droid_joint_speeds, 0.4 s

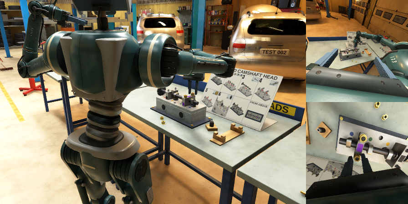R joints 78 34 -80 77 -100 91 -139, 546 -194 153, -1 0 -100, -4 100 0, 25. L joints 17 67 61 132 -47 88 7, 239 270 531, 55 -77 -31, -81 -58 0, 110. Torso joints 487. Base. Camera -661 -530 554, 84 41 -35, 43 -90 -1

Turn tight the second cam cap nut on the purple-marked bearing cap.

[0.00, 0.00, 0.00, 0.00, 0.00, 0.00, -0.01, 0.92, 0.00, 0.00, 0.00, 0.00, 0.00, 0.00, 0.00, 0.00, 0.000, 0.000, 0.000, 0.000]
